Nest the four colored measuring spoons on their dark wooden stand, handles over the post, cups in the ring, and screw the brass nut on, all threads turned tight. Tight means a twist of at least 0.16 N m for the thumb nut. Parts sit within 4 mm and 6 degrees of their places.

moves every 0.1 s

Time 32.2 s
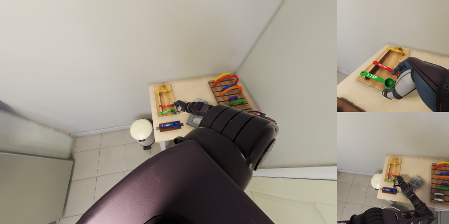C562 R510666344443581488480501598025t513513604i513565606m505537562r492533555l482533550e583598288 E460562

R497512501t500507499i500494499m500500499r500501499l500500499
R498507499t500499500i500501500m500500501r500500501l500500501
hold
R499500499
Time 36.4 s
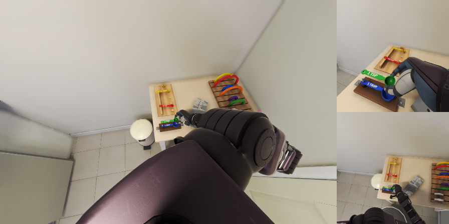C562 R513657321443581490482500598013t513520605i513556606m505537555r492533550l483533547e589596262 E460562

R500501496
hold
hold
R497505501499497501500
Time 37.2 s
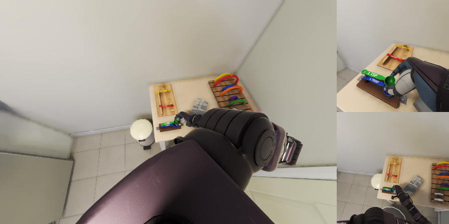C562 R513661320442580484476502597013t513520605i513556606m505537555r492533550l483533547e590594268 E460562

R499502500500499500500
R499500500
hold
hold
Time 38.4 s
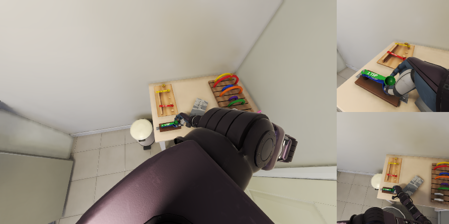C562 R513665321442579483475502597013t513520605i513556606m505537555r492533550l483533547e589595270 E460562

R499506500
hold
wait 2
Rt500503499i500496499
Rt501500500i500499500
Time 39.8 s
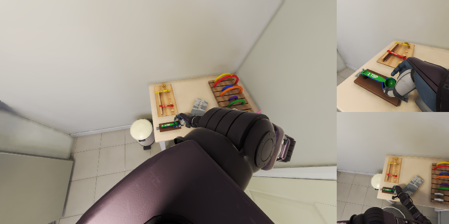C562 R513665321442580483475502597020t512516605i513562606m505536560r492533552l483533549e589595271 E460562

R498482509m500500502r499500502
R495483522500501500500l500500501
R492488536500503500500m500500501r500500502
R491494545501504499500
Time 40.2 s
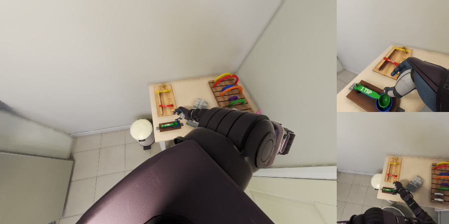C562 R511659331441579485477502597020t512516605i513562606m505536562r492533554l482533550e589594276 E460562

R491498550501505499500e486505535
R491500552500506499500r500501501e483505536
R491500552500507499500e481505535
R490499551501507499500
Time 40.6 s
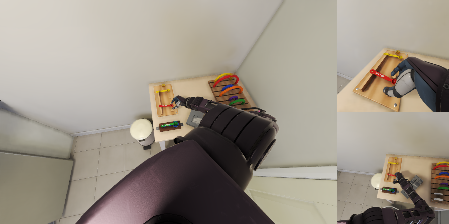C562 R509660349441580489484502599020t512516605i513562606m505536562r492534555l482533550e583596290 E460562

R490499551501507499500
R490499551500507499500
R491500550500506499500
R492499547501506499500
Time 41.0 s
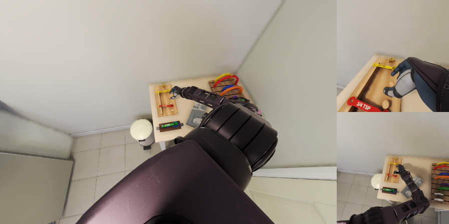C562 R504660373441581495494502600020t512516605i513562606m505536562r492534555l482533550e573598303 E460562

R493500542501505499500
R493502535500504499500
R495506527500503499500
R496511517
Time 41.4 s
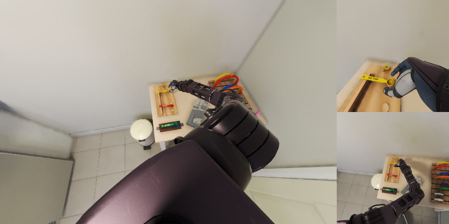C562 R502661386442581498499502600020t512516605i513562606m505536562r492534555l482533550e563597312 E460562

R498511509
R499506503
hold
hold
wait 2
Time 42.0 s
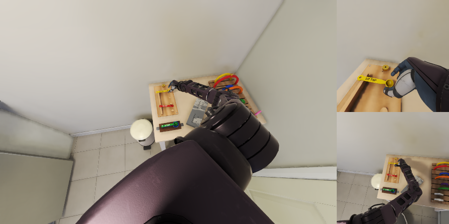C562 R502664388442581499500502600020t512516605i513562606m505536562r492534555l482533550e559597315 E460562

R500499498
R500499497
hold
hold
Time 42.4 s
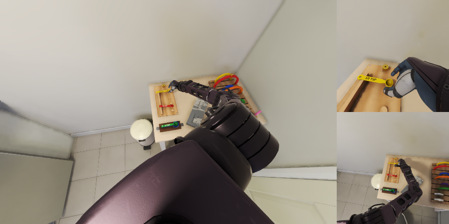C562 R502664388442581499500501600020t512516605i513562606m505536562r492534555l482533550e560597314 E460562

hold
R497505501501501500500
R496511503
R496512502
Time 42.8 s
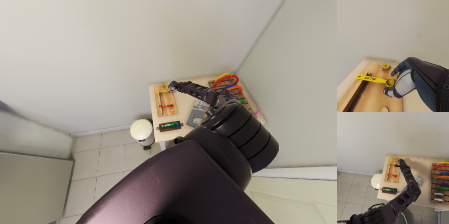C562 R501667389442581500500501600020t512516605i513562606m505536562r492534555l482533550e557598315 E460562

R498510500500500500500
R499506499
hold
hold
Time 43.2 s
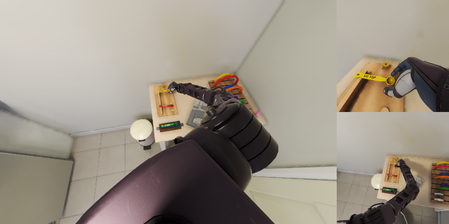C562 R501669389441581500500501600020t512516605i513562606m505536562r492534555l482533550e555598316 E460562

hold
Rt500505500i499494500
hold
Rt500505500i500494500
Rt500505500i501493500
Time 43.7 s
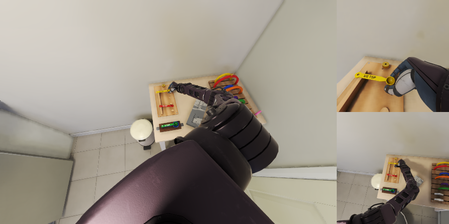C562 R501669389442581500500501600012t513521605i512556606m505536562r492534555l482533550e555598316 E460562

Rt500505500i501493500
Ri501493500
Rt500504499i500495498
Rt501509497i501491496m500500498r500500498l500500498
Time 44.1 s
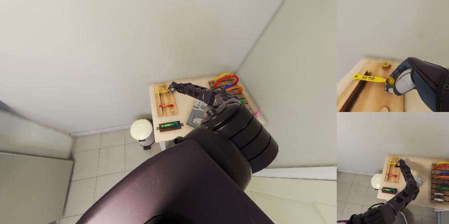C562 R501669389442581500500501600010t512522605i513553606m505536562r492534555l482533550e555598316 E460562

Rm500500497
Rt501511497i501490497r500500497
Rm500500497l501500498
Rt501510498m500500497r500500498
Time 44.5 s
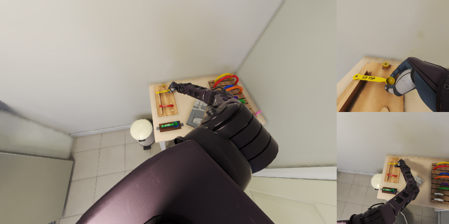C562 R501669389442581500500501600008t513523604i513552605m505537558r492534552l483533547e555598316 E460562

hold
Rm500500497r499500498l500500498
Rl501500501
Rm500500499
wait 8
R499491498
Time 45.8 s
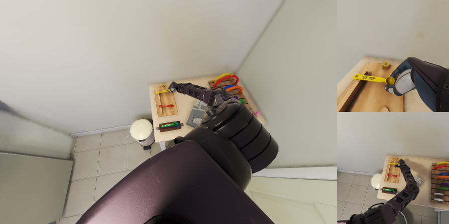C562 R501669389442581500500501600008t513523605i513553605m506537555r491534551l483533547e555598316 E460562

R499482497
R500474491
R502471482
R505476466
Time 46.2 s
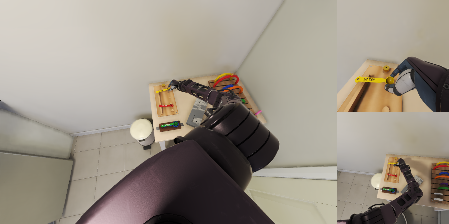C562 R502661386442581499501501600008t513523605i513553605m506537555r491534551l483533547e562598312 E460562

R507485452
R508493443
R509497442
R509499442
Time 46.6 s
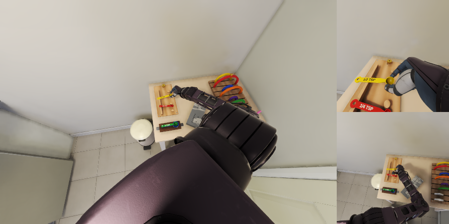C562 R505656366442581500501500600008t513523605i513553605m506537555r491534551l483533547e575601295 E460562

R508500442
R508499442
R508500443
R508500446
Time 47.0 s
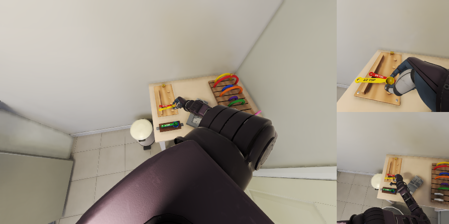C562 R510656343442581500501501600008t513523605i513553605m506537555r491534551l483533547e582603274 E460562

R507500450
R506500457500499500500
R505500463
R503502472
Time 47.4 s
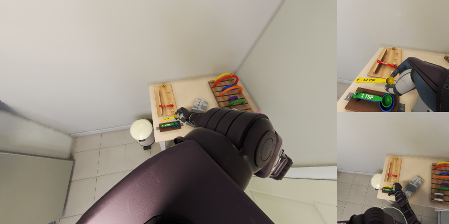C562 R513655325442581500500500600008t513523605i513553605m506537555r491534551l483533547e585600257 E460562

R502503479
R501503489500500500500
hold
R498500500
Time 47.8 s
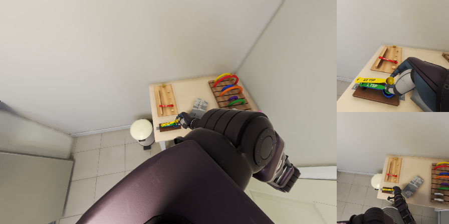C562 R514656320442581500500500600008t513523605i513553605m506537555r491534551l483533547e585599251 E460562

Re503498504
hold
R499500500
hold
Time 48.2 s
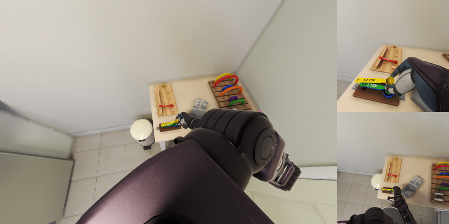C562 R514656320442581500500500600008t513523605i513553605m506537555r491534551l483533547e585599252 E460562

hold
hold
R498501501
hold
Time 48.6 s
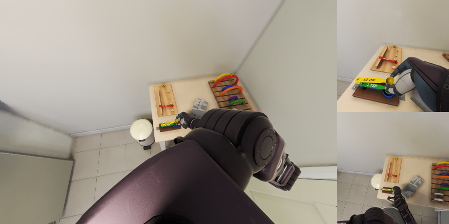C562 R514656320442581500500500600008t513523605i513553605m506537555r491534551l483533547e585599252 E460562

hold
hold
R499506501501501503500
R499511502502503505500
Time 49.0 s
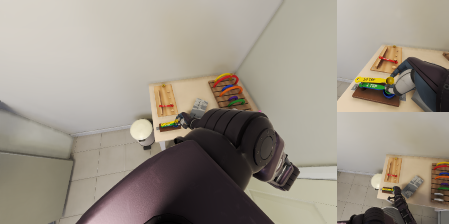C562 R514658320440580501501500600008t513523605i513553605m506537555r491534551l483533547e585599252 E460562

R498513502502503505500
R498510501501502503500
R499506500
R499503500500500501500
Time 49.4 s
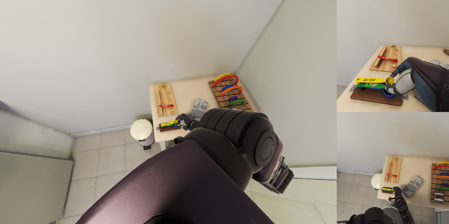C562 R513661320436577503503498600008t513523605i513553605m506537555r491534551l483533547e582602250 E460562

hold
hold
hold
R499500501
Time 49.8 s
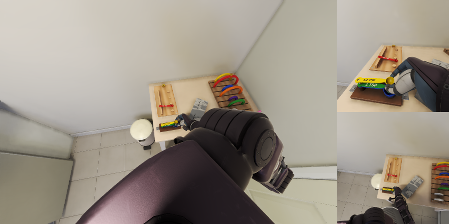C562 R513661320436577503503498600008t513523605i513553605m506537555r491534551l483533547e582602250 E460562

R499502501
R499504501
R498505500
R498506500
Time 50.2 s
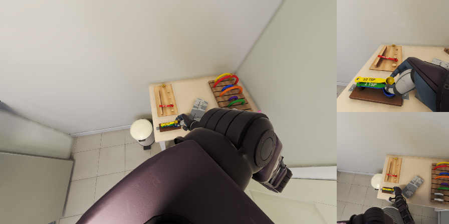C562 R513663321436577503503498600008t513523605i513553605m506537555r491534551l483533547e581602251 E460562

R499507500
R499507500
R499507500
hold
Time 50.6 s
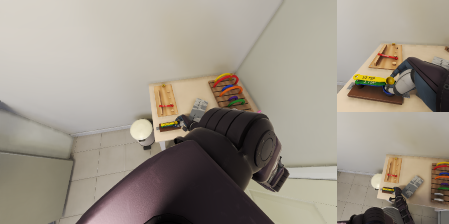C562 R513666321436577503503498600008t513523605i513553605m506537555r491534551l483533547e580603251 E460562

R499502500
hold
hold
hold
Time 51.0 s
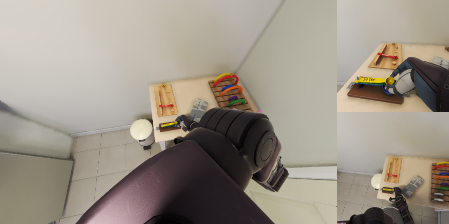C562 R513666321436577503503498600008t513523605i513553605m506537555r491534551l483533547e580604251 E460562

R499495500
R499490500
R499487500
R498488500
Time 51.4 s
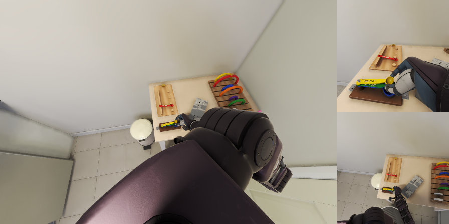C562 R513662321436577503503498600008t513523605i513552605m506537555r491534551l483533547e581602251 E460562

R499492500
R499497500
hold
hold
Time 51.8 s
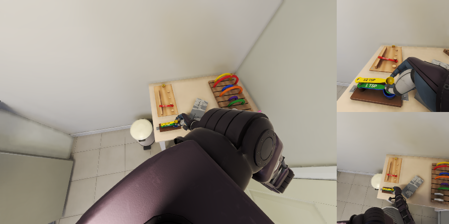C562 R513661321436577503503498600008t513523605i513552605m506537555r491534551l483533547e582602250 E460562

R499501500501500502500
R499502499501500504500
hold
hold
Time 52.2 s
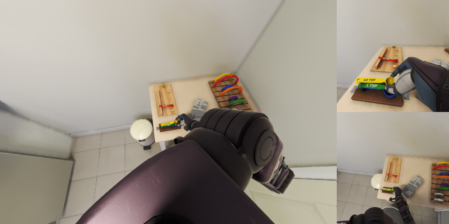C562 R513661321433574504503498600008t513523605i513552605m506537555r491534551l483533547e582602250 E460562

hold
R499501500
R500502500
R499504500
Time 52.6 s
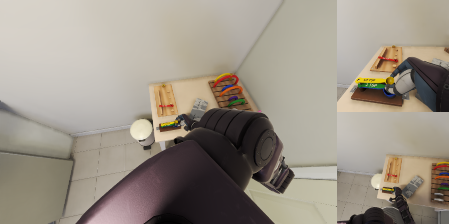C562 R514662321433574504503498600008t513523605i513552605m506537555r491534551l483533547e582602250 E460562

R499505500
R499506500
R499507500
R498508500
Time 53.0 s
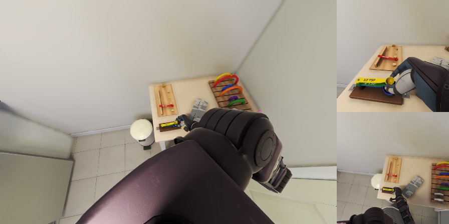C562 R514664321433574504503498600008t513523605i513552605m506537555r491534551l483533547e581602251 E460562

R498508500
R499505500
hold
hold
hold
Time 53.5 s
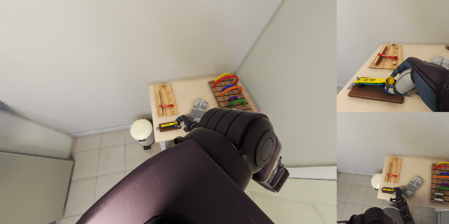C562 R514666321433574504503498600008t513523605i513552605m506537555r491534551l483533547e580603251 E460562

hold
hold
hold
hold
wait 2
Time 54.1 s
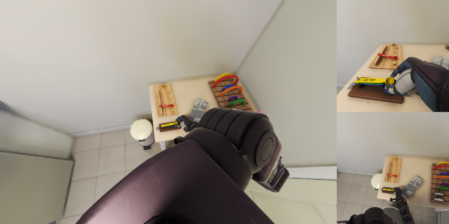C562 R514666321433574504503498600008t513523605i513552605m506537555r491534551l483533547e580603251 E460562

hold
hold
hold
hold
Rt500507498i501493498l500500501
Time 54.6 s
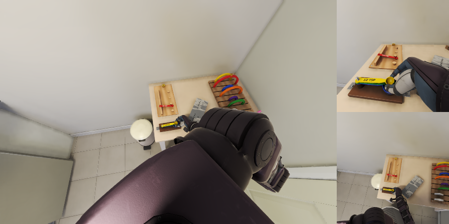C562 R514666321433574504503498600009t513523605i513552605m506537555r491534551l483533547e580603251 E460562

Rt500502500i500498500l500500501
Rt500499500i500501500l501500500
Rt500497500i500503500l501500500
Rt500495500i500506500r500500501
